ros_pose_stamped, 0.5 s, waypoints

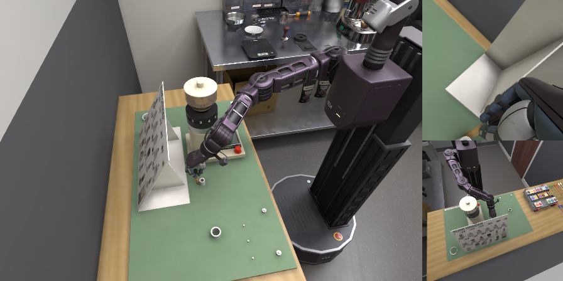R 660 73 880, 0 0 -100, 100 -1 0, 3, tips 13 30 104, 20 44 106, 5 48 105, -8 34 52, -17 33 47. Base. Camera 691 644 1665, -11 -68 -73, -98 18 -2
pose: {position: {x: 0.6601, y: 0.0732, z: 0.8804}, orientation: {x: 0.711, y: 0.703, z: -0.002, w: 0.000}}
gripper: {position: 0.0034}
thumb: {thumb_x: 0.0131, thumb_y: 0.0300, thumb_z: 0.1042}
index: {index_x: 0.0202, index_y: 0.0441, index_z: 0.1058}
middle: {middle_x: 0.0051, middle_y: 0.0480, middle_z: 0.1052}
ring: {ring_x: -0.0080, ring_y: 0.0336, ring_z: 0.0523}
little: {little_x: -0.0175, little_y: 0.0329, little_z: 0.0473}
base: {forward: 0.0000, left: 0.0000, turn_left: 0.000}

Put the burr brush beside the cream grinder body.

pose: {position: {x: 0.6598, y: 0.0737, z: 0.8930}, orientation: {x: 0.711, y: 0.703, z: -0.001, w: 0.001}}
gripper: {position: 0.0000}
thumb: {thumb_x: 0.0139, thumb_y: 0.0371, thumb_z: 0.1020}
index: {index_x: 0.0188, index_y: 0.0409, index_z: 0.1046}
middle: {middle_x: 0.0050, middle_y: 0.0438, middle_z: 0.1033}
ring: {ring_x: -0.0079, ring_y: 0.0335, ring_z: 0.0493}
little: {little_x: -0.0174, little_y: 0.0340, little_z: 0.0443}
base: {forward: 0.0001, left: -0.0002, turn_left: 0.000}
